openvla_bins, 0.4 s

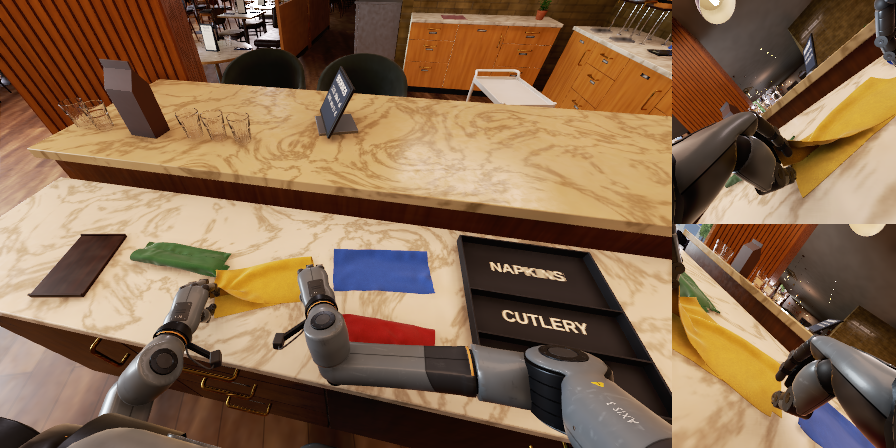R -70 160 681, -10 31 95, -19 -94 29, 14, tips 17 31 123, 25 62 125, 6 62 125, -14 62 121. L -304 188 660, -5 22 97, 6 97 -22, 14, tips 17 -31 123, 25 -62 125, 6 -62 124, -14 -62 121. Base. Head 12 46. Camera 644, 0 -70 -72

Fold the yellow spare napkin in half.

126 131 134 126 125 125 39 128 128 128 128 128 128 128 128 128 128 128 128 128 131 131 128 126 125 38 128 128 128 128 128 128 128 128 128 128 128 128 128 128 128 128 128
